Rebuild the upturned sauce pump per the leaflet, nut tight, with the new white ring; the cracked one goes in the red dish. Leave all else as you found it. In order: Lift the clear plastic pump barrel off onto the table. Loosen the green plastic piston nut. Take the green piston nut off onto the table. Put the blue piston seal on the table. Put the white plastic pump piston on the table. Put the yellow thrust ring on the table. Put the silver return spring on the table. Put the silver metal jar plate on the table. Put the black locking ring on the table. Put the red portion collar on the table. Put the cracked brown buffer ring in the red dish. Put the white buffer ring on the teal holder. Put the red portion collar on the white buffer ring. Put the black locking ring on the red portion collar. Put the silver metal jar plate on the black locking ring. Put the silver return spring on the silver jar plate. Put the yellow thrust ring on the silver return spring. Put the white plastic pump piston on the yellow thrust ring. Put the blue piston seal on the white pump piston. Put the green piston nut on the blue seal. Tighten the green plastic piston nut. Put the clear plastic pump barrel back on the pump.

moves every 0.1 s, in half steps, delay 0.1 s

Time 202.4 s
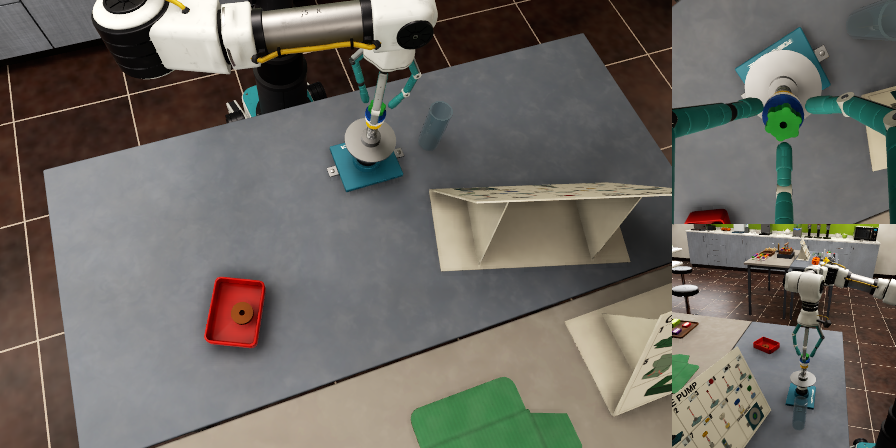C568 R525689386500600500581500441043t500473699i524514700m476514699e439627369

Rt500511500i490494500m510494500
R500498502500502500500t500502500i496498499m503498499
R502498502500544500500t500505497i492495496m509495496e496490501
R502498502500588500500t500510496i485491494m515491494
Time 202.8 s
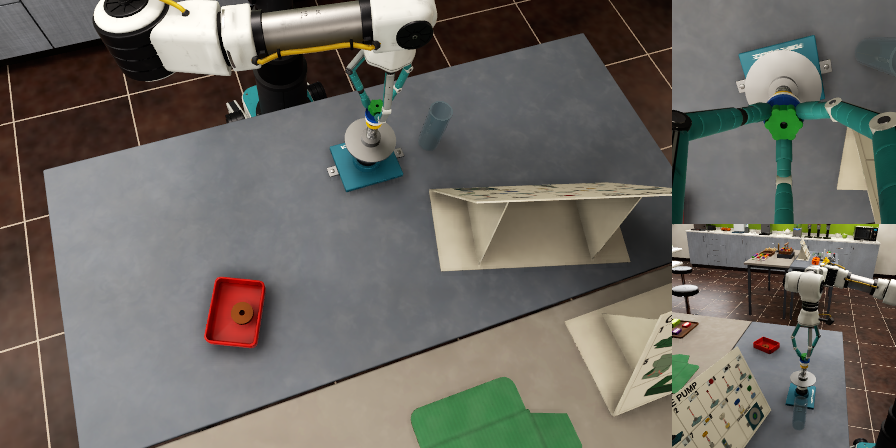C568 R525689386500600500591500459024t500482700i516509700m483510700e439627369

R503498504500620500500t500508497i489495496m510493496
R501496504500632500500t500507498m509494497
R501496504500636500500
R501496504500636500500
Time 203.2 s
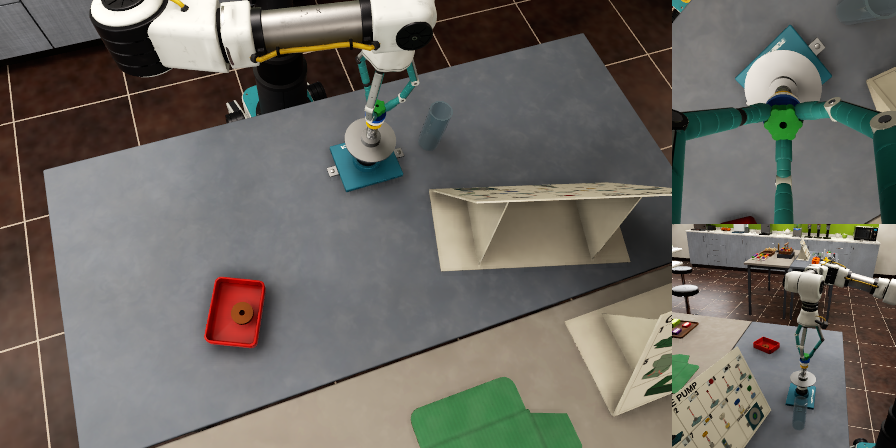C568 R525690386500600500553500415023t500482698i515508699m484509699e438625369

R501496504500638500500
R501496504500636500500
R503496504500638500500e499482504
R503498504500636500500
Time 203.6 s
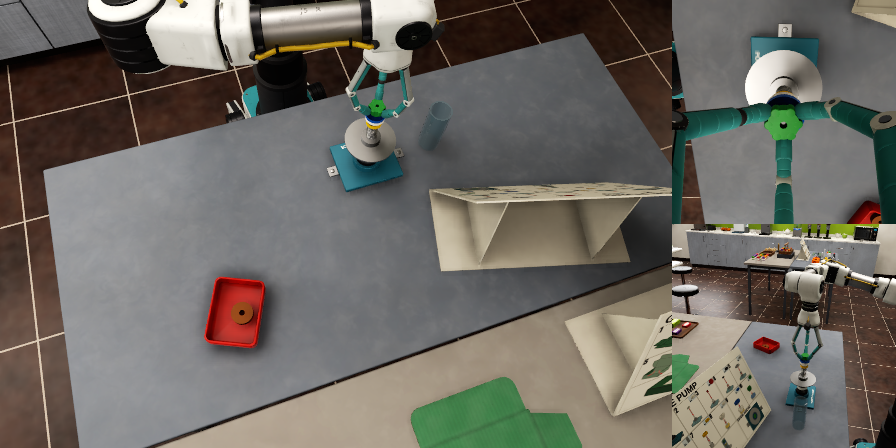C568 R525690386500600500475500403023t500482698i515508699m484509699e438624369

R503498504500638500500
R503496504500636500500
R500496502500638500500t500508498i488494496m512492495
R502498502500636500500t500509497i486493495m514491494e494482503
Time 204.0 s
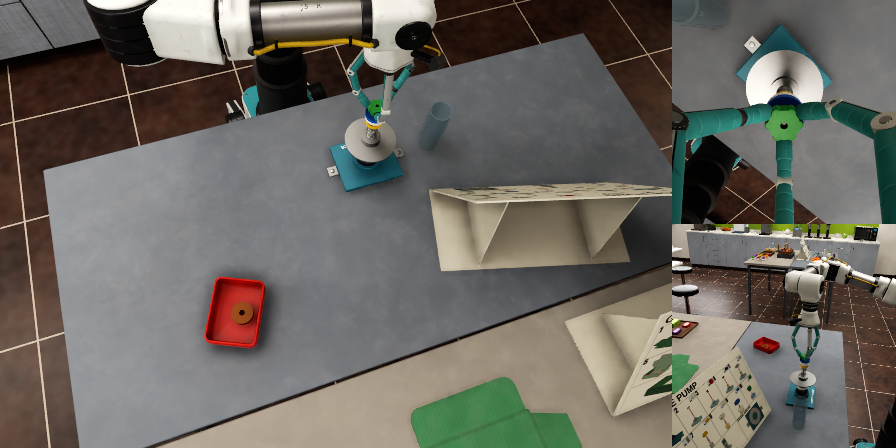C568 R525690386500600500412500452023t500482698i515509699m484509699e438621370

R503498504500638500500t500506498i490495496m510493496
R503496504500636500500i489495496m511492496
R501496504500638500500t500508498i487493495m513491495
R500496502500636500500t500509497i485492494m514490494
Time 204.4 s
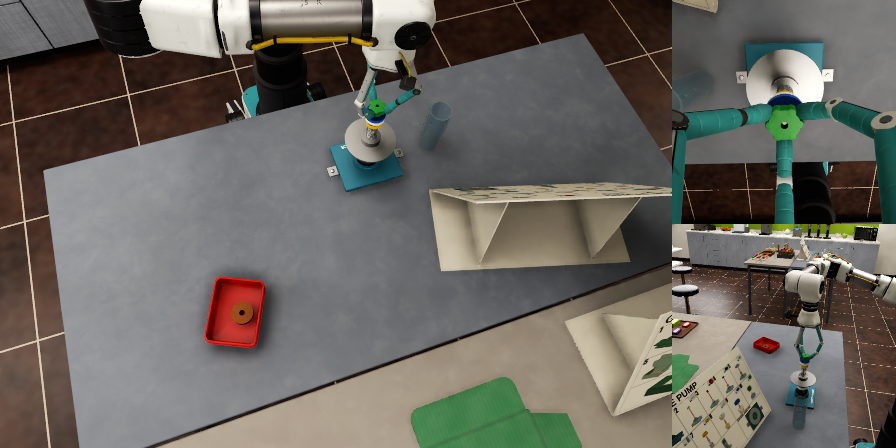C568 R525690386500600500405500530023t500483698i516509699m485509699e438618371

R500496502500638500500t500506498i489495496m509492496e495478505
R500496502500636500500
R503496504500638500500t500506499i489496497
R503498504500636500500
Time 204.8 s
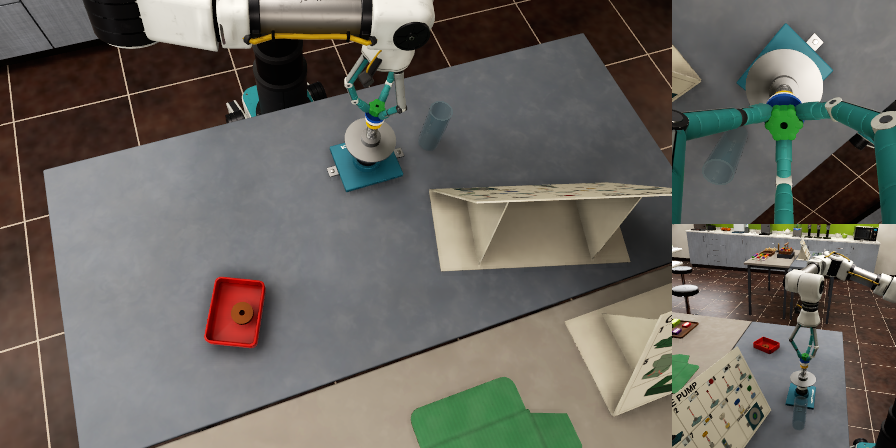C568 R525690386500600500456500590023t500482698i515509699m484509699e438614372

R503496504500638500500t500507498i488495496m511493496
R502498502500636500500t500506498i489496496m510493496e499476508
R502498502500638500500
R500496502500630500500t500507498i488495496
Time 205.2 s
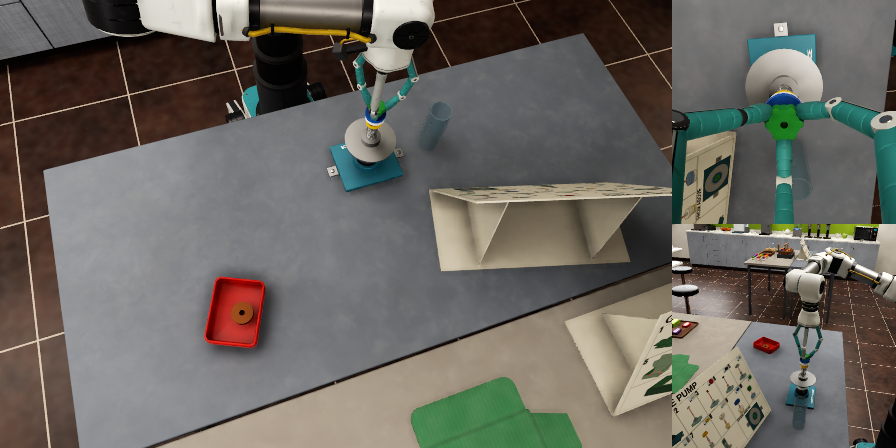C568 R525690386500600500535500594023t500482698i516508699m485509699e438610373

R502496502500592500500t500506499i489496497m509493497
R501496504500548500500t500508498i487495496m511492496
Rt500506498i489496497m509493497
hold
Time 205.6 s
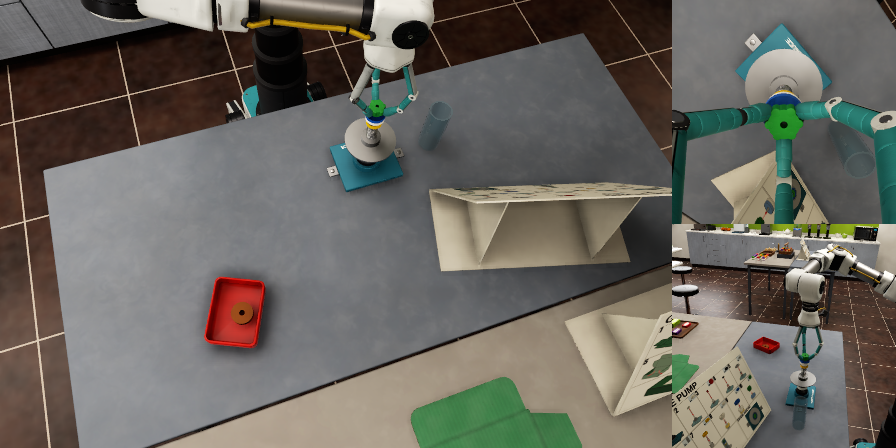C568 R525690386500600500581500558023t500482699i516508699m485509699e438607374

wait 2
Rt500503499i495498498m505497498
Rt500501500i501500500m501500500
R502498502500498500500t500499500m499501500
R502498502500490500500t500498500i501501500m499501500
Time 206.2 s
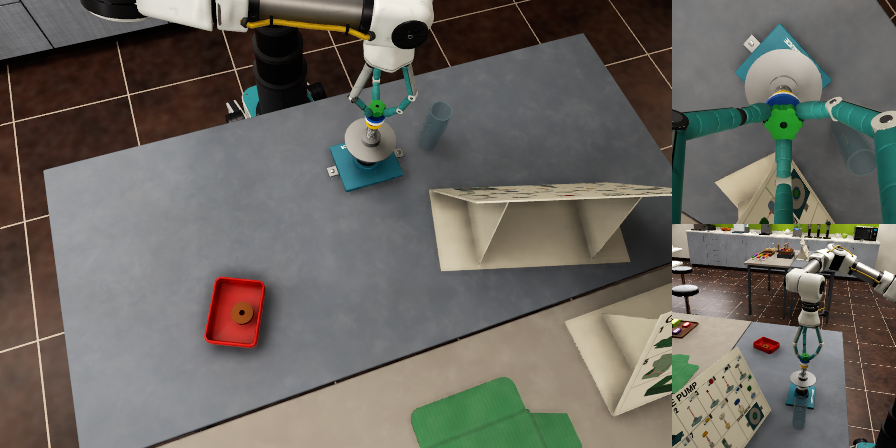C568 R525690386500600500582500557025t500481699i516509699m484509699e438607374

R500498502500454500500t500498500i501501500m498501500
R500498502500412500500t500497500i502502500m497501500
R501498504500380500500t500492500i507504500m494504500
R501498504498368500500t500491500i508504500m494503500e499522492
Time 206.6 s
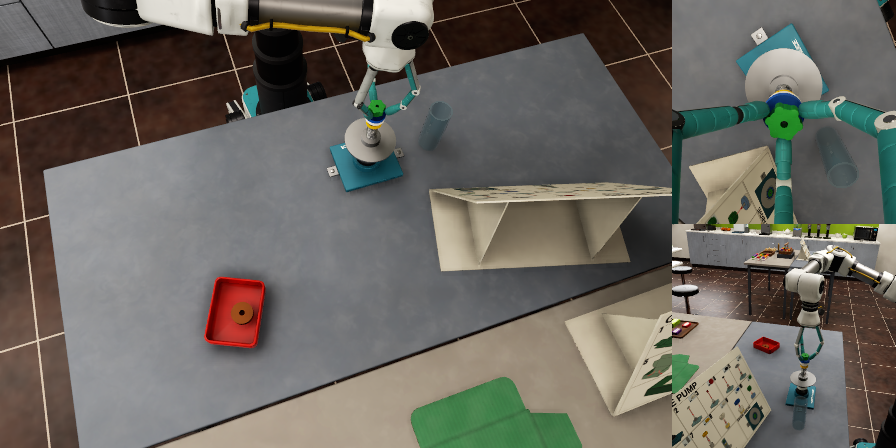C568 R525690386500600500552499585034t500476699i520512699m480511699e437610373

R501498504498364500500t500495500m496503500
R501498504498364500500t500500501i502501500
R501498504500364500500i499500500
R500498502500364500500
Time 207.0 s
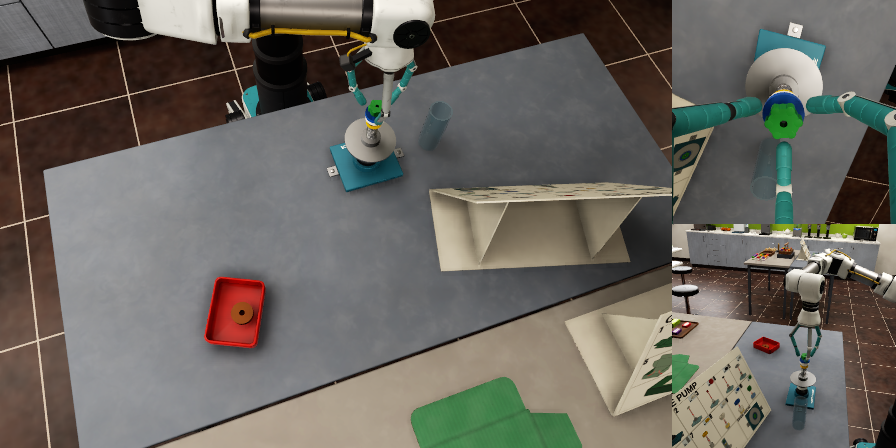C568 R525690386500600500485500599045t500471699i526515699m476514699e438612372

R500498502500364500500
R500498502498364500500e501518496
R500498502498364500500
R501498504498364500500
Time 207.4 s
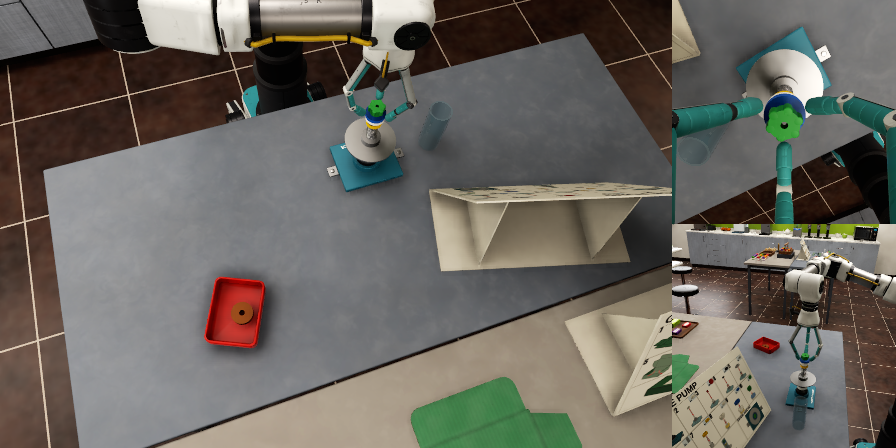C568 R525690386500600500418500557044t500472700i524515699m476514699e438616371

R501498504500364500500
R500498502500364500500
R503498504500364500500e497514496
R503498504500364500500
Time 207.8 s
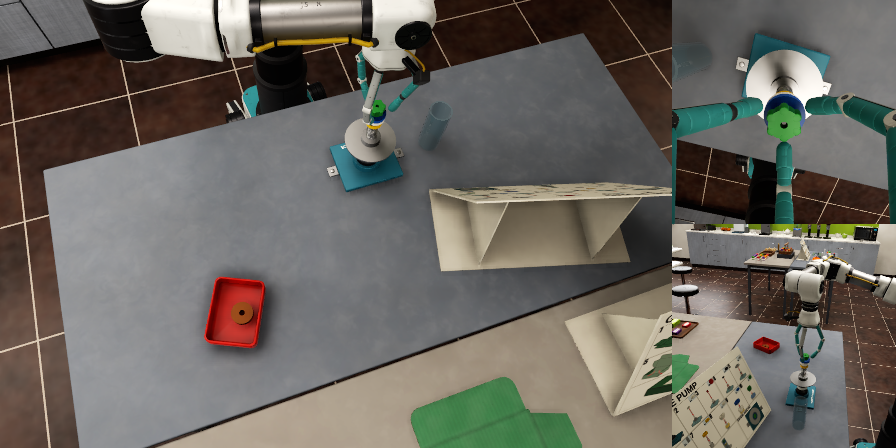C568 R525690386500600500402500480044t500472700i524514699m476514699e438620370

R501498504500364500500
R500498502500364500500
R500498502500364500500
R500498502500364500500
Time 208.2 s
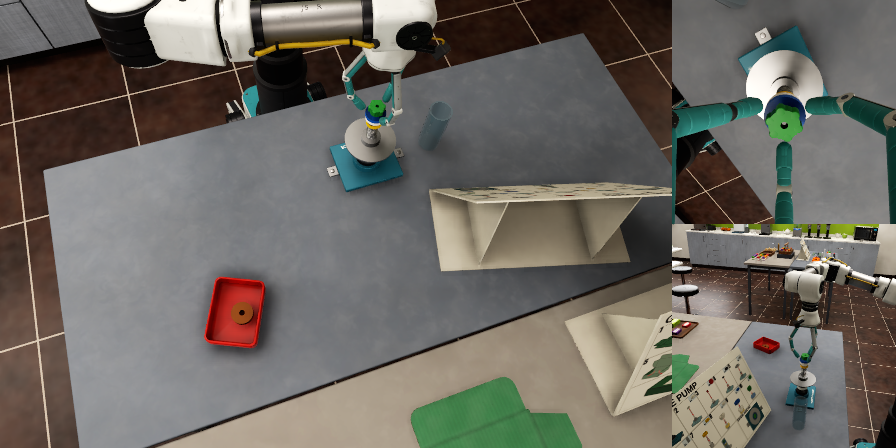C568 R525690386500600500447500415044t500472700i524514699m476514699e438622370

R501498504500364500500
R501498504498364500500e500510498
R503498504500364500500
R503498504500364500500
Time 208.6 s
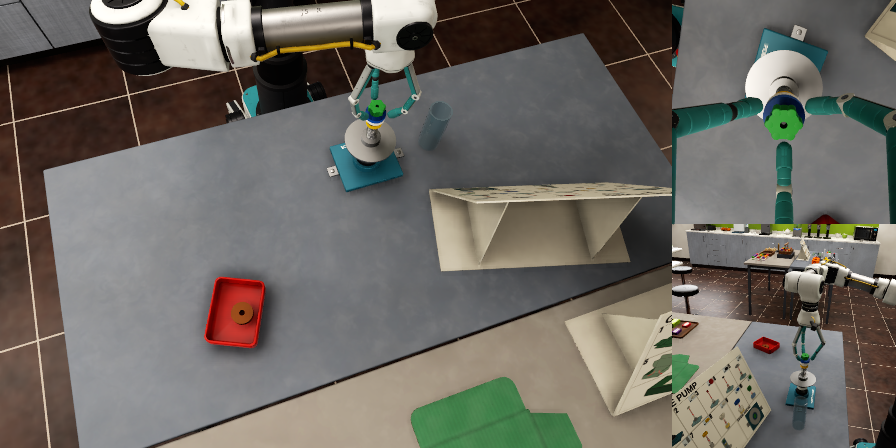C568 R525690386500600500524500403044t500472700i524514699m476514699e439625369

R501498504500366500500
R500498502500372500500t500503500i498499500m502499500
R500498502500408500500t500509500i493496500m507496500
R500500502500450500500t500513500i490494500m510494500
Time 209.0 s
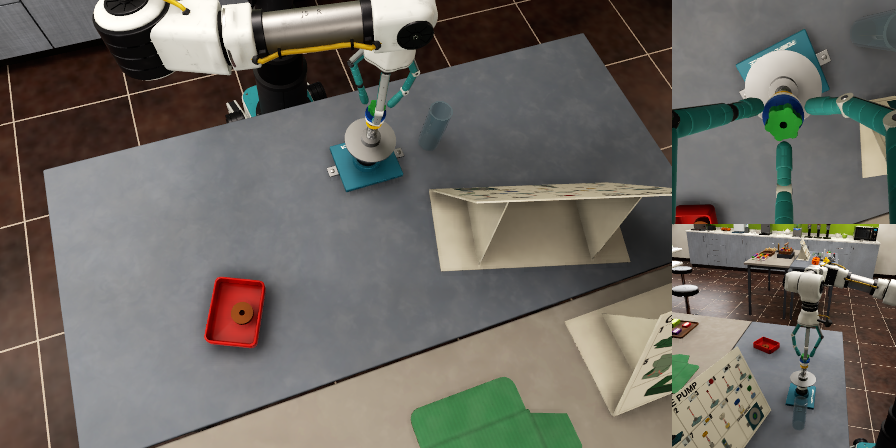C568 R525690386500600500585500448041t500474700i523514699m477514699e439627369

Rt500511500i490494500m510494500
R501498504498502500500t500500499i496497500m504498500
R503498504498544500500t500504498i497498499m503498499e496492501
R503498504500588500500t500510496i491494496m509494496
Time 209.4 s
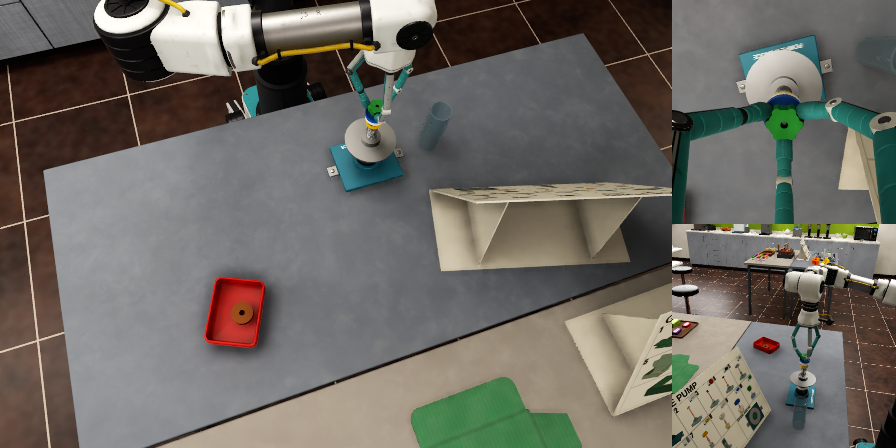C568 R525690386500600500591500458025t500481700i516509700m484510700e439628369

R501498504500620500500t500516496i484492494m515490494
R500498502500632500500t500517495i482492493m516489493
R502498502500636500500e494486501
R502498502500636500500t500515495i483491493m516488493
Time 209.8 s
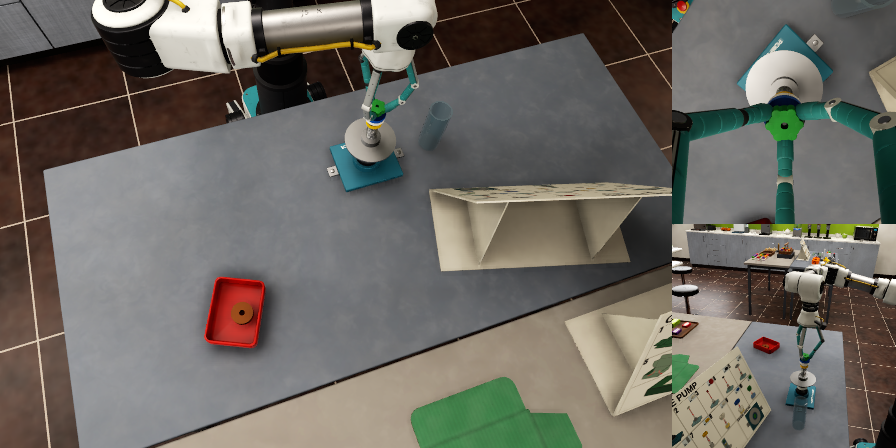C568 R525690386500600500544500410022t500483699i515509699m485510699e439626369

R502496502500636500500
R502496502500636500500
R500496502500638500500
R500496502498638500500
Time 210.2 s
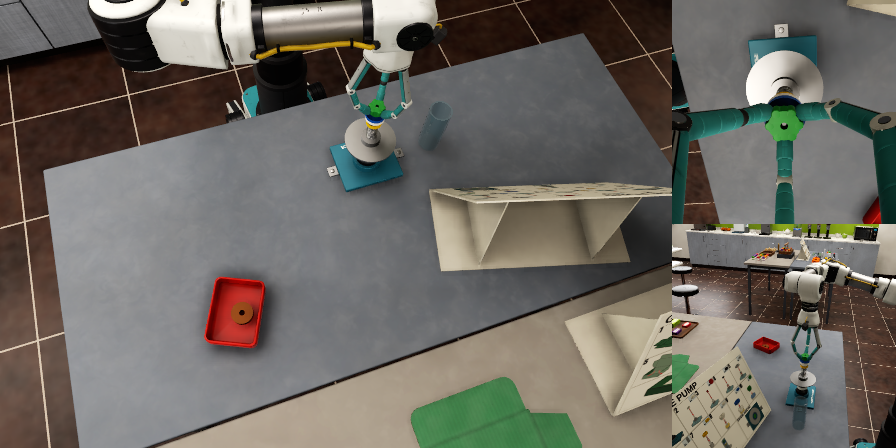C568 R525690386500600501465501406022t500483699i515509699m485509699e439623370

R500498502498638500500e494480503
R500498502500636500500
R500498502500636500500
R500498502500636500500m515487493
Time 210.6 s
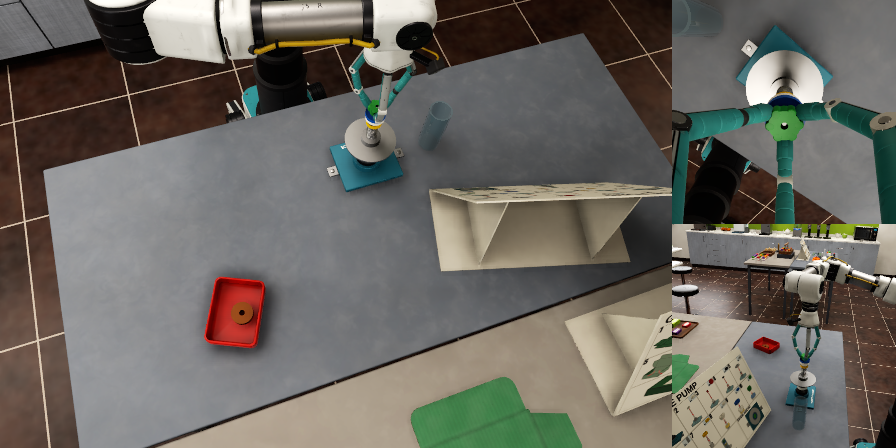C568 R525690386500600500408500461022t500483699i515509699m485510699e438621370

R501496504500638500500
R501496504500638500500
R501496504500638500500e497480505
R501496504500636500500
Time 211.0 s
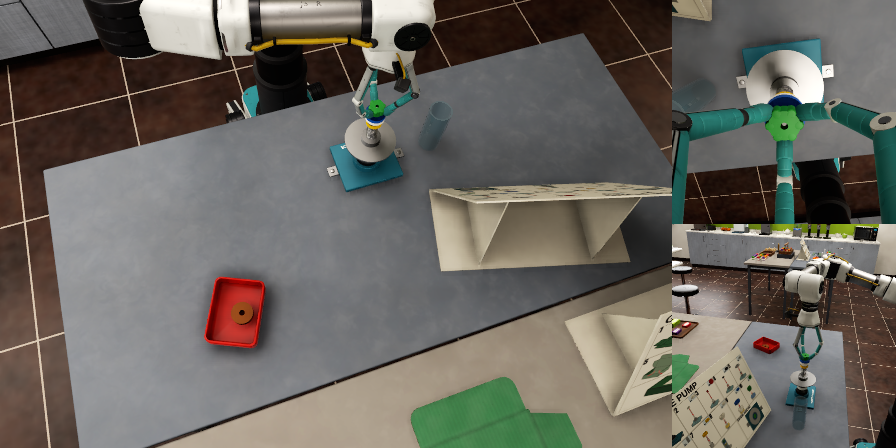C568 R525690386500600500408500540022t500483699i515509699m485509699e438618371

R501496504500636500500
R501496504500636500500
R503496504500638500500
R503496504500638502500e501474508
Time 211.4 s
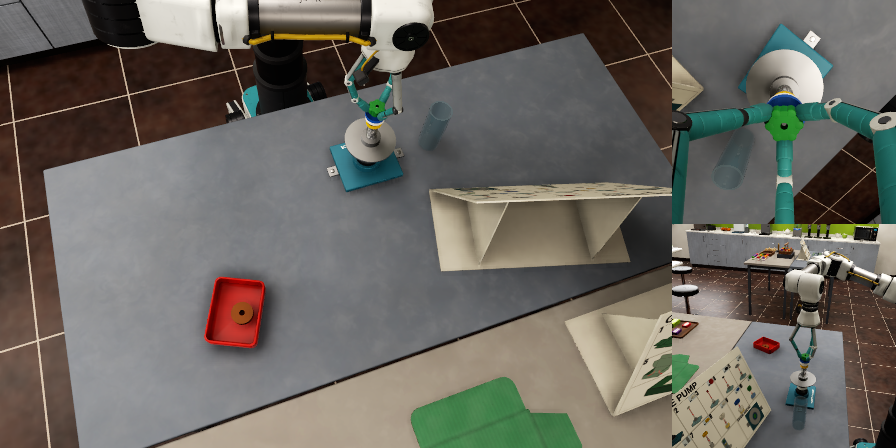C568 R525690386501600500465500594022t500483699i515509699m485509699e437615371

R503498504500638500500
R503496504500636500500
R503496504500636500500
R503496504500630500500
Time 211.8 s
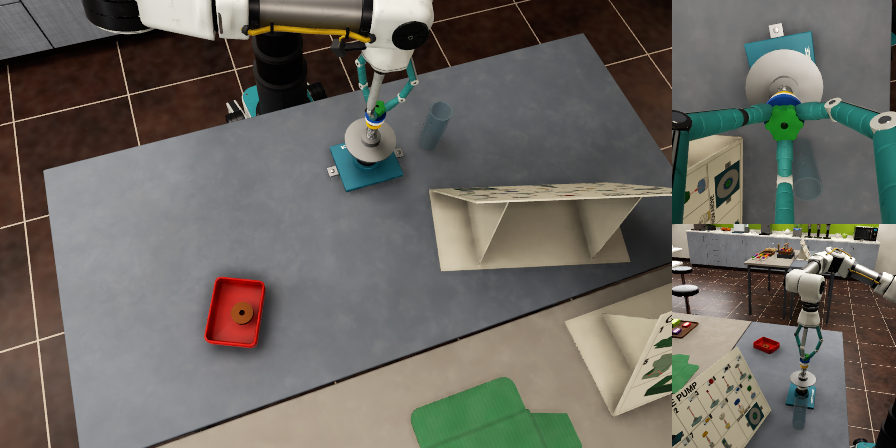C568 R525690386500600500544500590022t500483699i515508699m485509699e438610373

R503496504500592500500
R503496504500548500500t500514496i482492494m515486493
hold
R502496502500504500500
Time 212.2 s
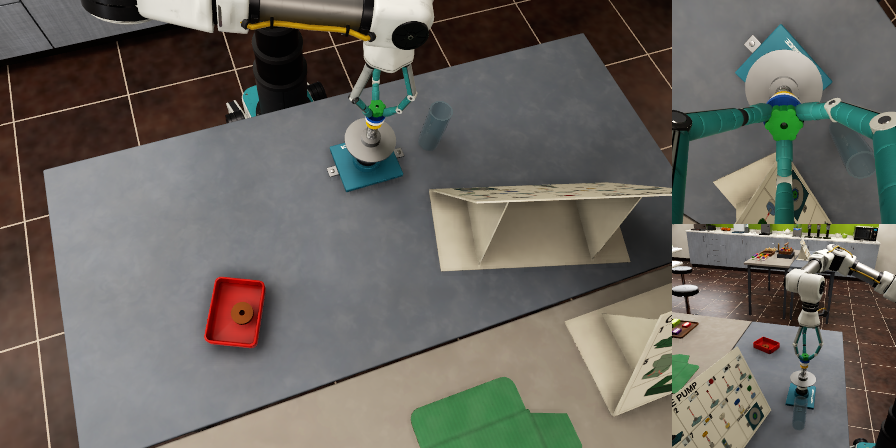C568 R525690386500600500582500557022t500483699i515508699m485509699e438607374

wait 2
Rt500507498i491496497m508493497
R502496502500498500500t500499500i499500500m500500501
Ri501500500m499500500
R502498502500490500500t500499500i501501500m499501500
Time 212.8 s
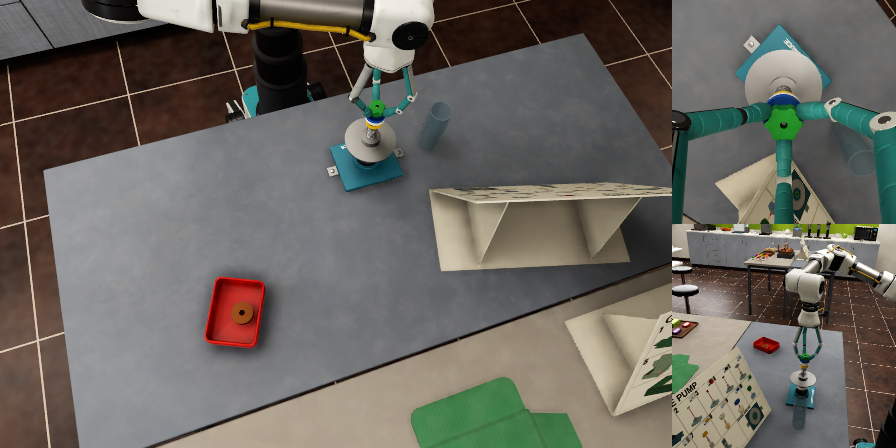C568 R525690386500600500582500557024t500481700i516509700m484509700e438607374

R501498504500452500500t500499499i501501499m498501499
R501498504500410500500t500498500i501501500m497501500
R501498504500380500500t500491500i508504500m493504500
R500500502500368500500t500491500i509505500m493505500e497522492
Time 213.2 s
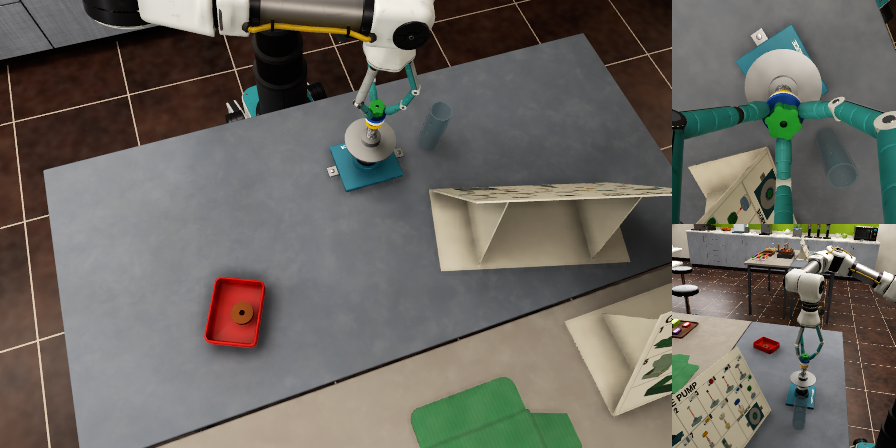C568 R525690386500600500560500580031t500478700i518511700m481510699e438609373

R500500502498366500500m495503500
R501498504498364500500t500499500i501501500m498501500
R501498504500364500500t500502500
R500498502500364500500
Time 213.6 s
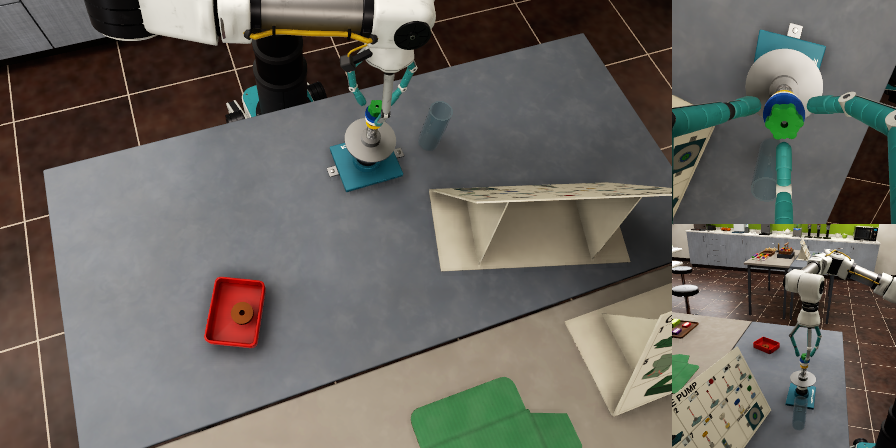C568 R525690386500600500485500599046t500470699i525515699m475514699e438612372

R500498502500364500500
R500498502500364500500
R501498504500364500500e495516495
R501498504500364500500
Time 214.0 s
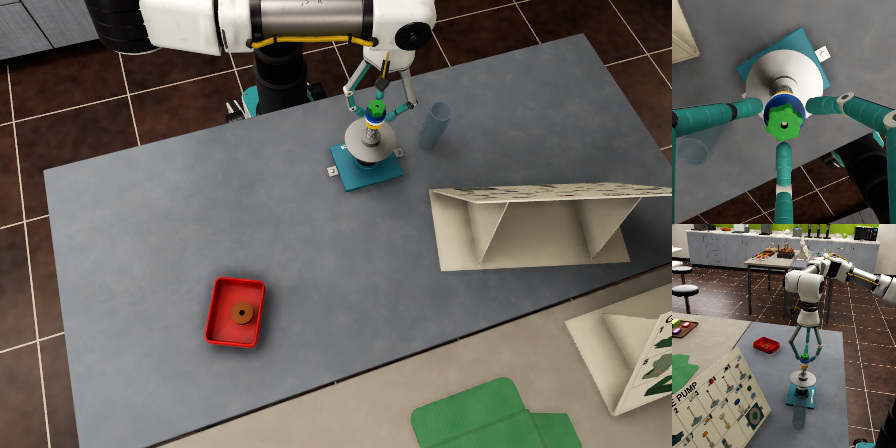C568 R525690386500600500418500557044t500472699i525515699m475514699e438617371

R500498502500364500500
R501498504500364500500
R503498504500364500500
R503498504500364498500
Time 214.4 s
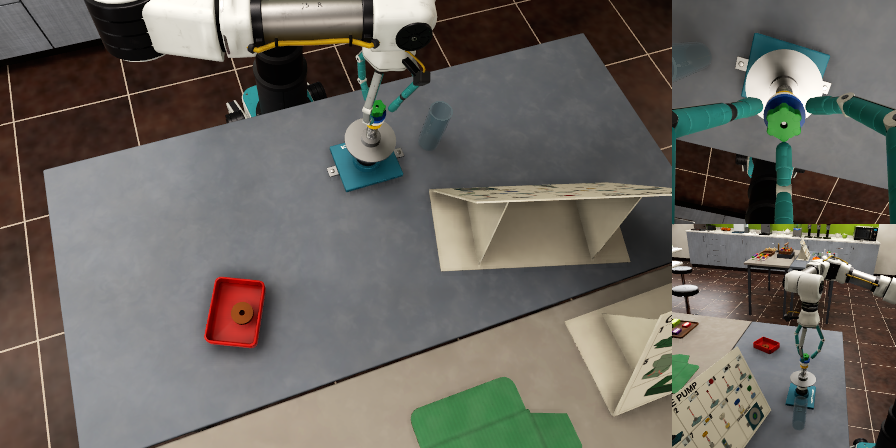C568 R525690386500600501402500480044t500472699i525515699m475514699e438620370

R500498502500364498500
R500498502500364500500e495514495
R500498502500364500500
R501498504498364500500
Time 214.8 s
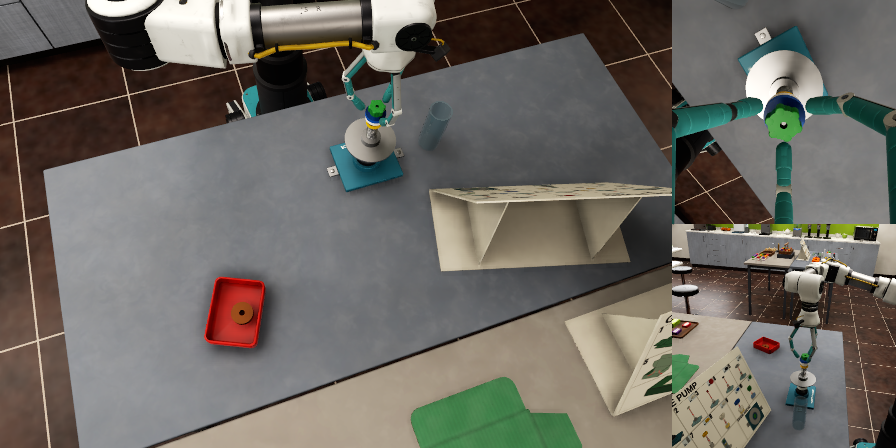C568 R525690386500600501446500416044t500472699i525515699m475514699e438623370

R501498504498364500500
R501498504500364500500
R503498504500364500500
R502498502500364500500e498508498
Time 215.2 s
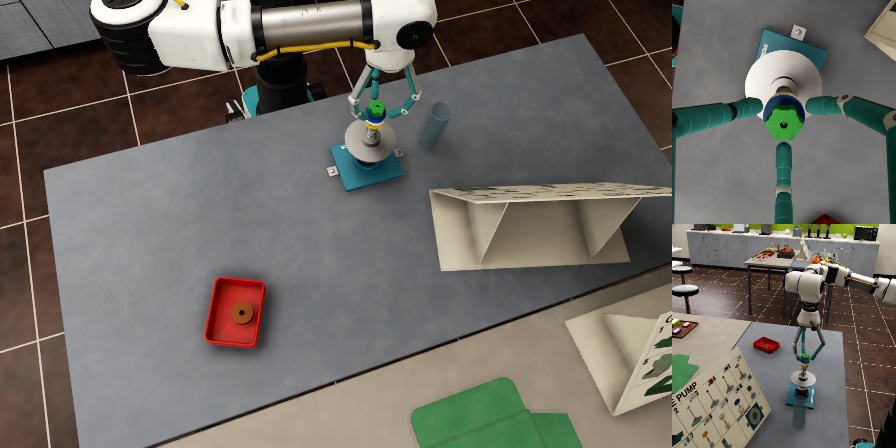C568 R525690386500600500524500403044t500472699i525515699m475514699e439625369

R500498502500364500500
R500498502500372500500t500503500i498498500m502499500
R501498504500408500500t500508500i493496500m507496500
R501500504500450500500t500512500i490494500m510494500
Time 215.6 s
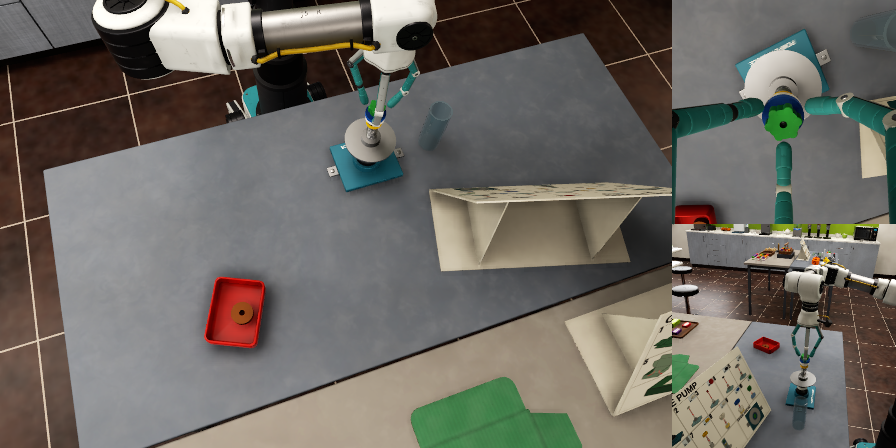C568 R525690386500600500585500448041t500474699i523513699m476514699e439627369

R501498504t500512500i490494500m510494500
Rt500503499i496498499m503498499
Rt500511495i486492494m514492494
R502498502498500500500t500521491i473484487m527484487
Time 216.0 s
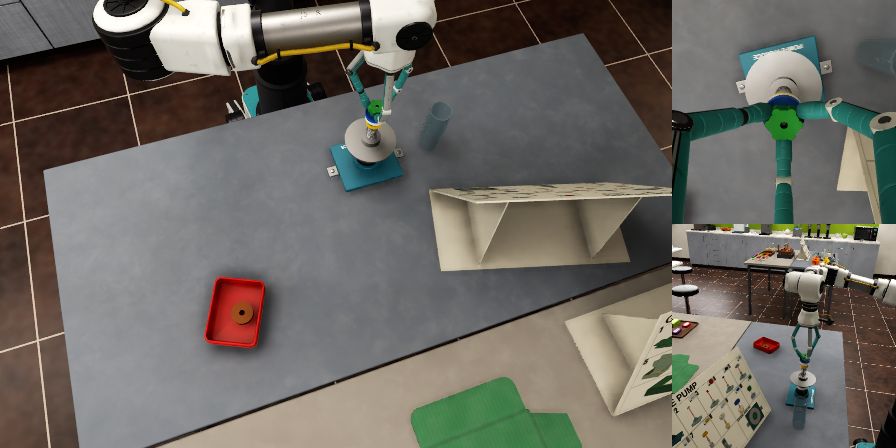C568 R525690386500600501592500460024t500482700i516510700m484509699e439627369

Rt500528488i465480482m535480482
Rt500520492i474485488m525486489
R502496502500500500500t500521492i473484487m526485488
Rt500523491i469482485m530483486
R502496502500524500500t500527489i466480482m533481483
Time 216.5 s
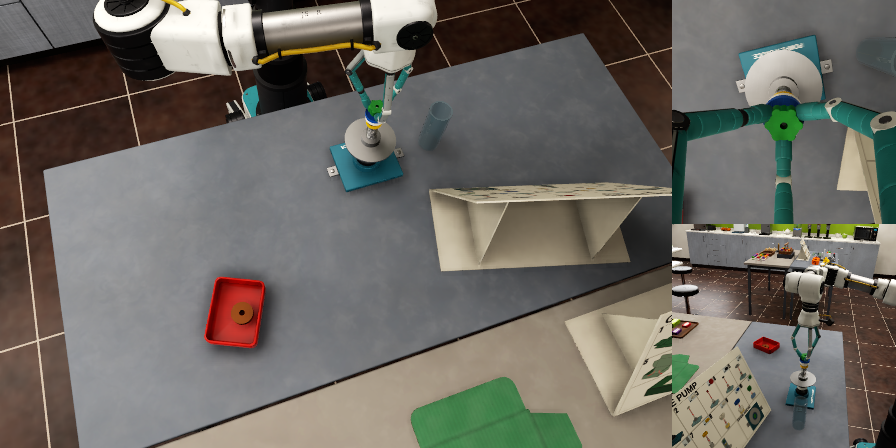C568 R525690386500600500592500460021t500483698i515508699m485508698e439627369

R502496502500566500500
R502496502500606500500
R503496504500628500500i465482483
R501496504500634500500e494486501
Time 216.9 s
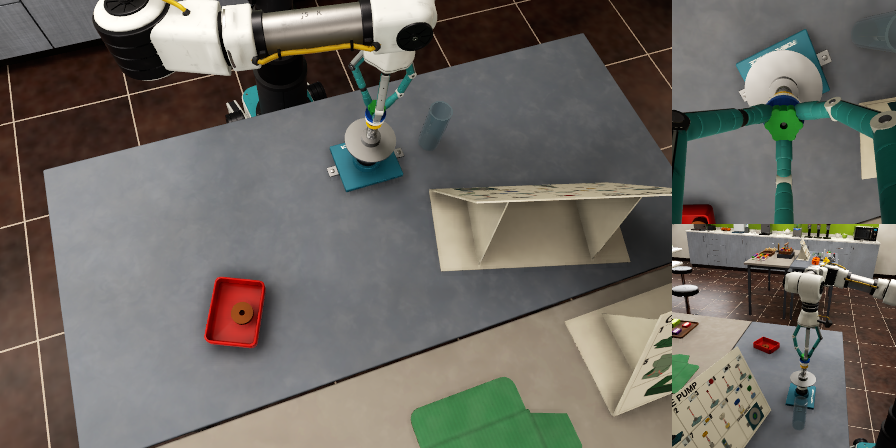C568 R525690386500600500576500435020t500484698i515508698m486508698e439627369

R500496502500634500500
R500496502500636500500
R502496502500636500500t500523491i469483485m529483486
R502496502500636500500t500517494i476487489m522487490
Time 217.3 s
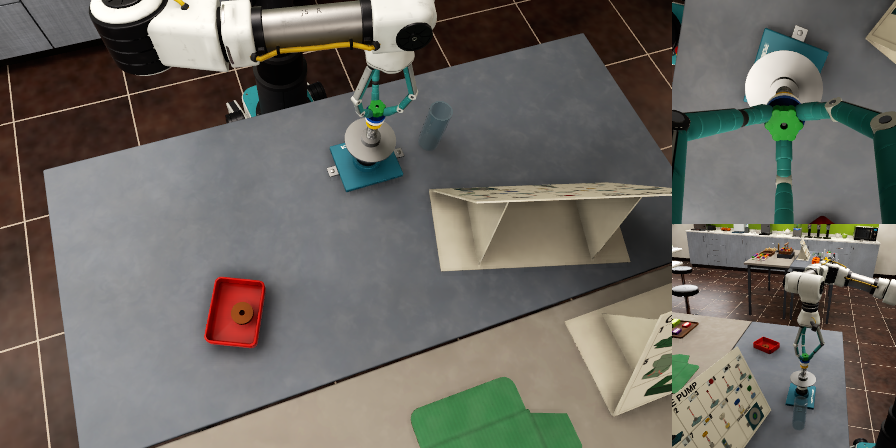C568 R525690386500600500506500400020t500484698i515508698m486508698e438625369

R500496502500636500500m523487490
R501496504500636500500t500519494i475486489m525486489
R501496504500636500500t500520493i473484488m527485488e494480503
R501496504500636500500i473484487
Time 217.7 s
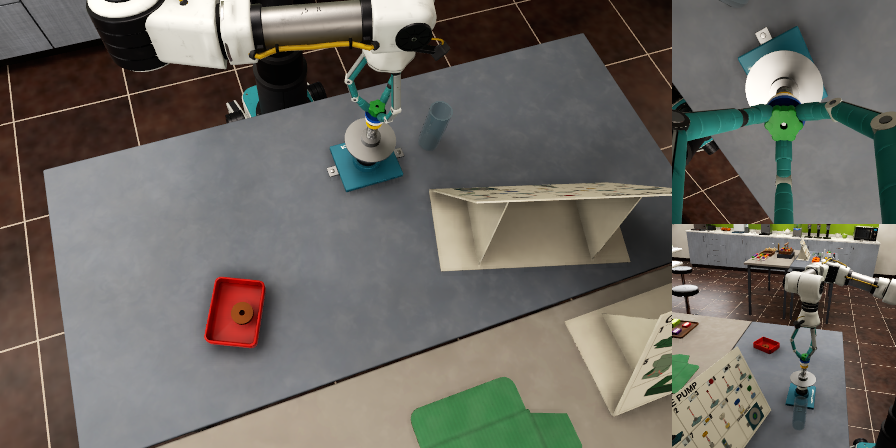C568 R525690386500600500432500426021t500484698i515509699m485508698e438623370

R501496504500634500500
R501496504500634500500
R502496502500636500500t500517494i475487489m522486490
R502496502500636500500e497480505
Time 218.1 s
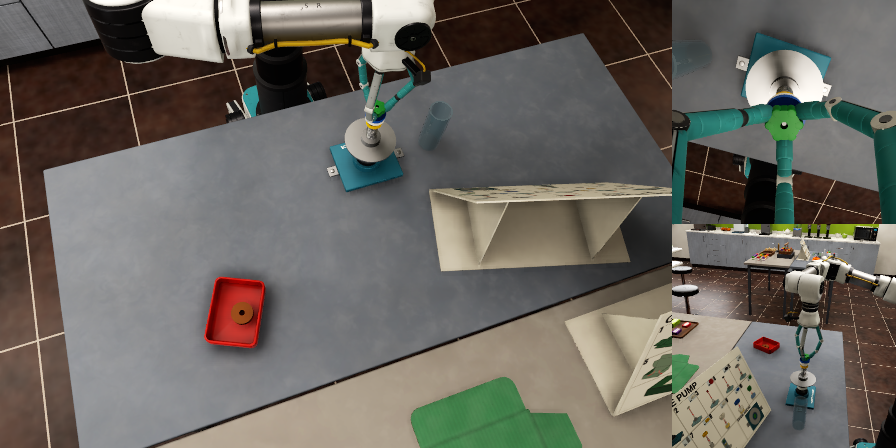C568 R525690386500600500400500497021t500484698i515508699m486509698e438620370

R503496504500636500500
R501496504500636500500
R503496504500636500500
R501496504500636500500t500518494i473486488m524485489
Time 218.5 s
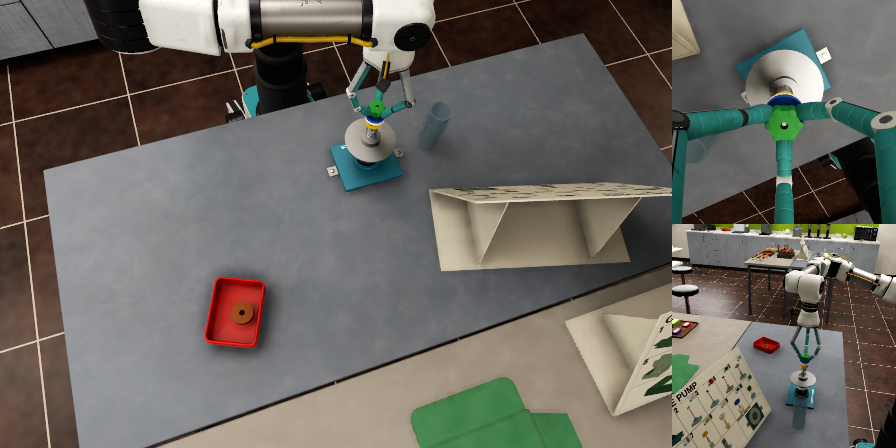C568 R525690386500600500429500570021t500484698i515509699m485509698e438616371

R503496504500636500500t500517494i475487489m522486490
R503496504500634500500e497476507
R503496504500634500500
R503496504500636500500t500520493i472485487m525484488
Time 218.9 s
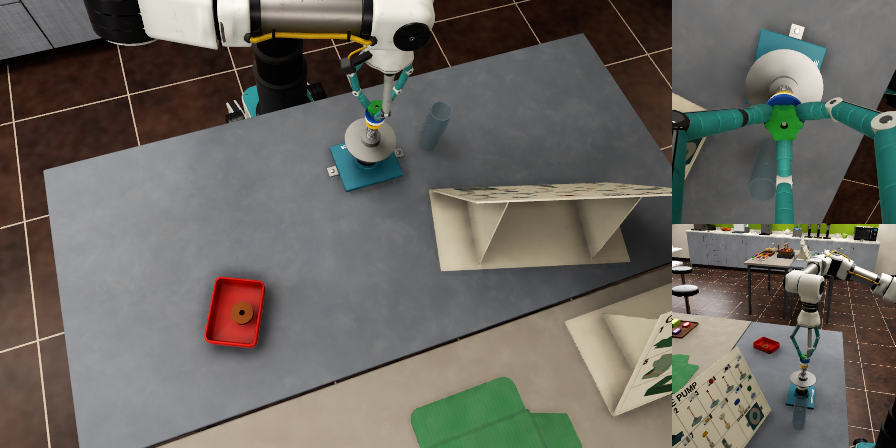C568 R525690386500600500501500600021t500483698i515509699m486509698e438613372

R500496502500636500500t500519493i473486488m522484489
R501496504500636500500t500522492i468485485m524481487
R501496504500636500500t500525491i464483483m527479486
R501496504500622500500t500526490i462483481m528477484e495474509
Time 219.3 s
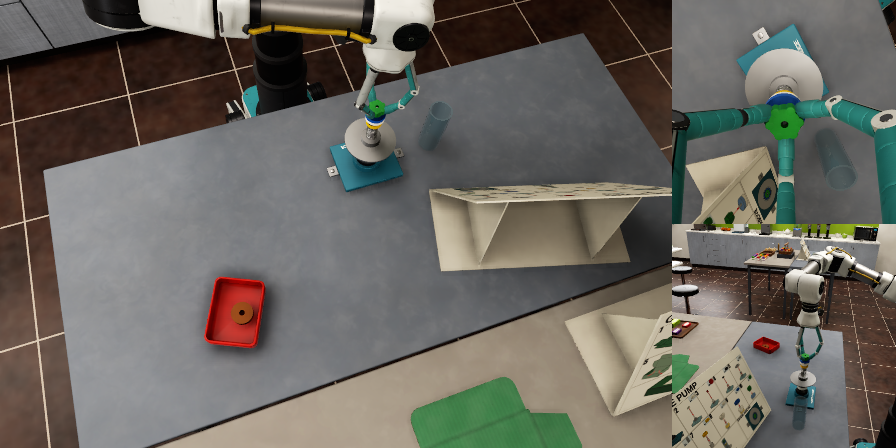C568 R525690386500600500572500569021t500483698i517507699m488510698e438609373

R501496508500594500500i461484482e505434528
R500496510500568500500i461486482m525476485e520372566
R500496510500556500500e533338598
R501496506500490500500i460487482m524475485e496502499
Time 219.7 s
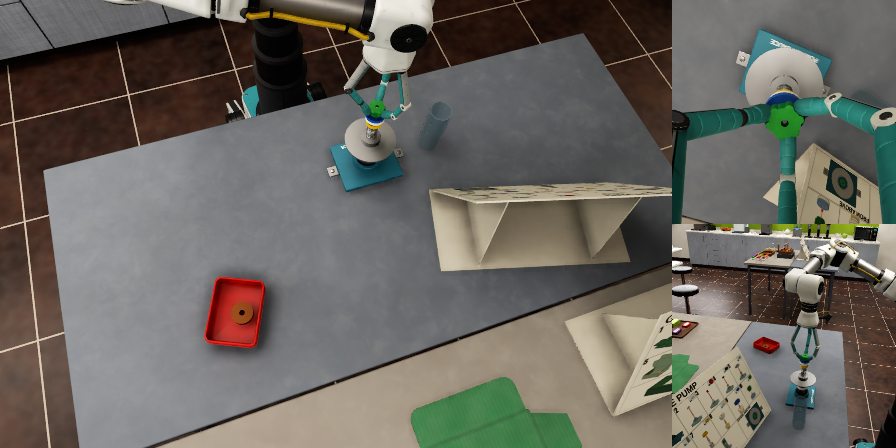C568 R525690386500600500599500516021t500483698i518506698m490510698e439598378

Re478598445
Rt500528489i463483483m530479484
hold
hold
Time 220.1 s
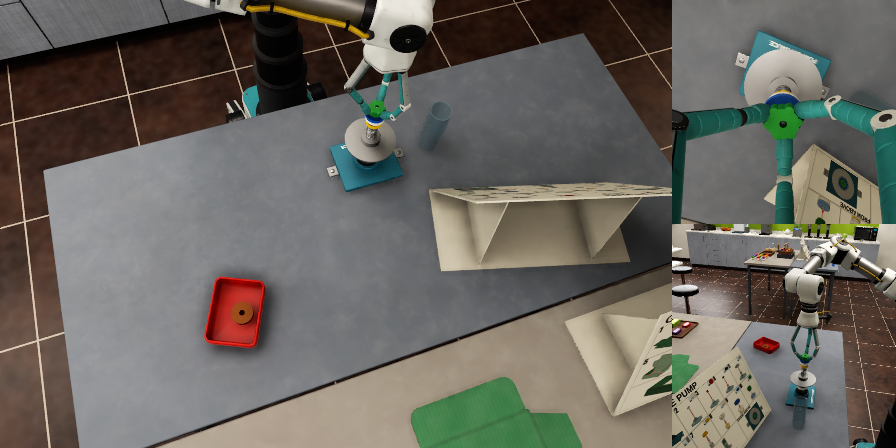C568 R525690386500600501598500520020t500483698i516507698m488508698e439600377

R501498504498496500500t500518494i477487490m521487490
R501498504500492500500t500504499i494497498m505497498
Rt500499500i501500500m500501500
R501498504t500499500i501501500m500501500
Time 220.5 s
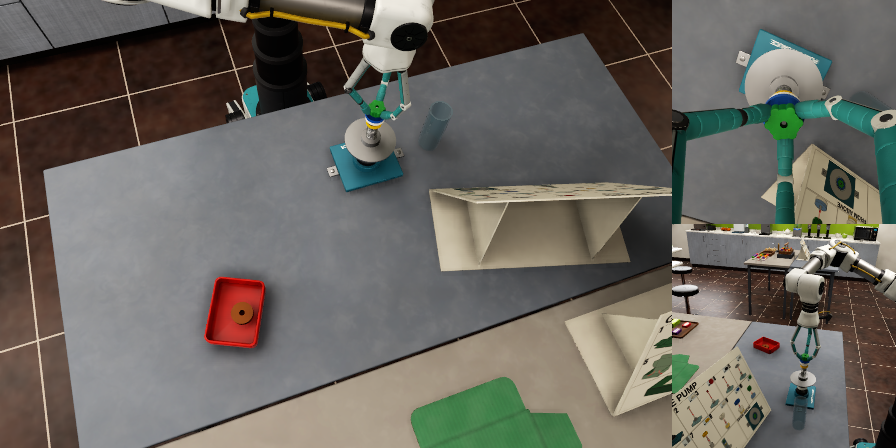C568 R525690386500600500598500522022t500483698i517508699m487509698e439602376

R501498504500498500500t500498500i502501500m500501500
Rt500498500i502501500m499501500
Rt500493500i506504500m493504500
Rt500488500i509506500m486507500
